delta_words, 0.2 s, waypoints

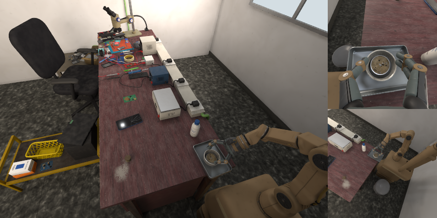R 235 659 319, -78 62 -12, -26 -15 95, 56, tips 0 -36 122, 10 35 123, -10 34 124. Camera 715, 1 74 67, 100 -1 0

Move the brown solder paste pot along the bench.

R left 21 up 22 cw 2 tipright 2 open 2t500500500i500501500m500501499
